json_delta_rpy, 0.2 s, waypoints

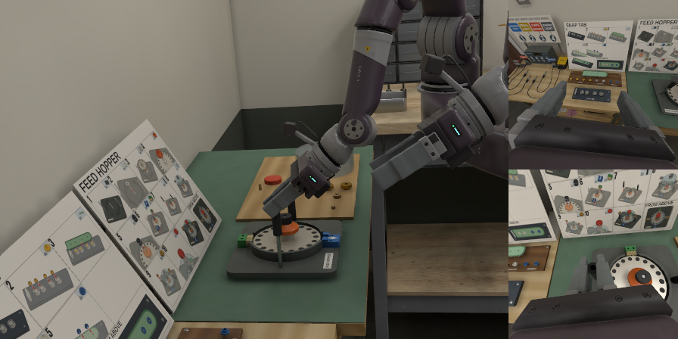R 492 -37 151, 75 -17 -63, -22 -98 0, 17. L 400 350 338, 85 -15 -50, -29 -93 -23, 94. Base. Camera 699 1215 678, -13 -93 -33, -98 18 -10

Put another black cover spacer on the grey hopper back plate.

{"right": {"position": {"x": 0.0, "y": -0.2, "z": -9.3}, "rotation": {"roll": -0.3, "pitch": -0.1, "yaw": -0.7}, "grip": 0.00}, "left": {"position": {"x": 0.1, "y": -0.6, "z": 0.1}, "rotation": {"roll": -0.2, "pitch": -0.2, "yaw": -0.6}}, "base": {"forward": 0.0, "left": -0.5, "turn_left": 0.0}}
